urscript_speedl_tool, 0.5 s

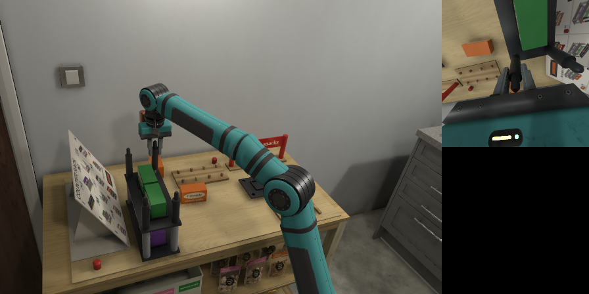R -175 737 1104, 0 100 0, -92 0 -39, 24. Camera 985, 5 53 85, 100 -10 0

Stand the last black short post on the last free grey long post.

speedl(in_tool([0.000, 0.000, 0.025, 0.00, 0.00, 0.00]), a=5)
rq_move(216)
